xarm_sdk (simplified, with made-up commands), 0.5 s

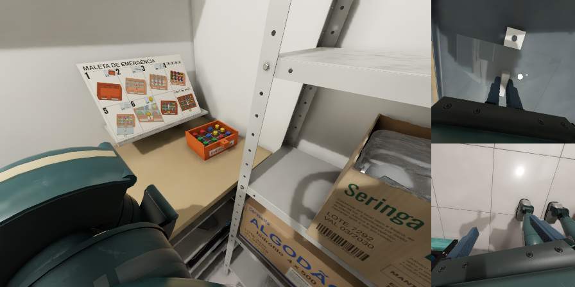R -104 -301 478, -1 0 -100, -31 95 0, 110. L -243 744 863, 0 1 -100, -1 -100 -1, 13. Base. Head 46 35. Camera 91 63 1319, 57 58 -58, 72 -70 0
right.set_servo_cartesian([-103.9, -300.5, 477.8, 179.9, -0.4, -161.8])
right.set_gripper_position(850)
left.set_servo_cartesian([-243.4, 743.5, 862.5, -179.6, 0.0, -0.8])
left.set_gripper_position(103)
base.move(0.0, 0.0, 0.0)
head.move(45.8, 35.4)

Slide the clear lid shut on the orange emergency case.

left.set_servo_cartesian([-234.6, 743.0, 942.7, -179.6, 0.0, -0.8])
left.set_gripper_position(0)
base.move(-0.1, -0.2, 0.0)
head.move(45.6, 35.4)
